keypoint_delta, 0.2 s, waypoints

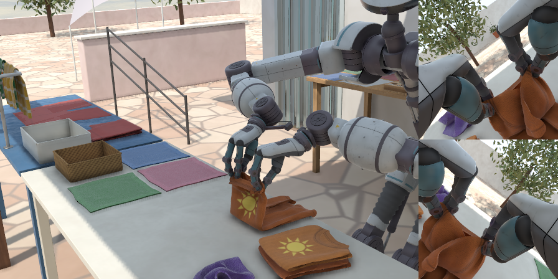R 59 591 1513, -28 92 -29, -64 -40 -66, 0, tips 21 46 154, 31 63 155, 5 64 154. L 121 593 1414, -39 92 -11, 88 40 26, 0, tips 18 -46 153, 30 -63 155, 6 -64 155. Base. Camera 747, -2 30 95, 100 5 0

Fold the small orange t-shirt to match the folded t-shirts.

R505502503500500502495496496t505538483i497474487m501488494 L505501503499500498499500498t508463483i499525488m501513493 B500500500
